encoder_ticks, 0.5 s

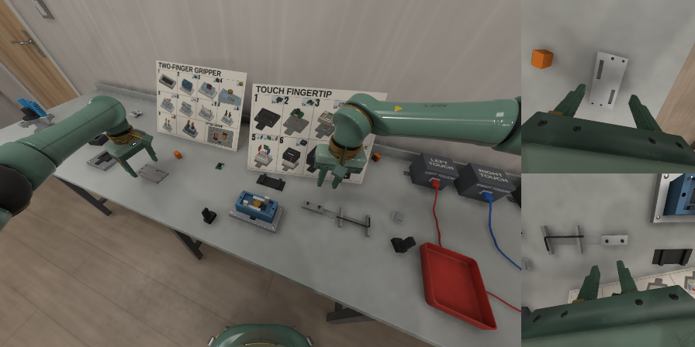R joints 109 42 -107 105 -114 92 -136, 494 -194 104, 0 0 -100, 17 98 0, 31. L joints 83 41 -72 49 108 -104 103, 619 420 46, 0 1 -100, -90 44 0, 78. Torso joints 270. Base. Head 0 48. Camera 173 0 503, 67 0 -75, 0 -100 0
3283,2522,826,3238,748,3091,505,31,2994,2510,1226,2606,3280,863,3224,78,270,0,0,2048,2047,2596

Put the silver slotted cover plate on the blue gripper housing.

3283,2522,826,3238,748,3091,505,31,2990,2503,1224,2601,3274,870,3225,78,270,0,0,2048,2048,2596
